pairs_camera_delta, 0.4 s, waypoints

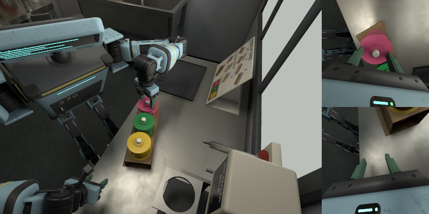R -243 280 640, 11 10 99, 97 20 -13, 55. L -65 -27 805, -3 64 77, 68 57 -45, 66. Base. Camera 751, 3 -64 -77

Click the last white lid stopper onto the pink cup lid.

R: position x=+0 y=+0 z=+0 | L: position x=+0 y=-18 z=-43 rotation rx=-0.3 ry=-0.2 rz=+0.2 grip=+4 | base forward=+0 left=+0 turn_left=+0.0
